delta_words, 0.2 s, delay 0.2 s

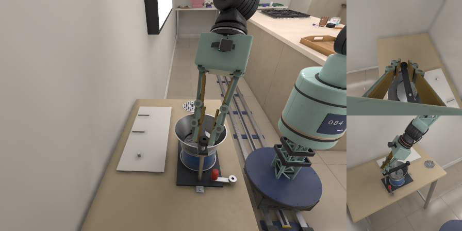R 75 311 331, -23 82 -53, -92 0 39, 26. Camera 527, -1 60 80, 100 2 0

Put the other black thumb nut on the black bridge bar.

R down 15 away 2 tipnear 1 tipleft 1 close 13
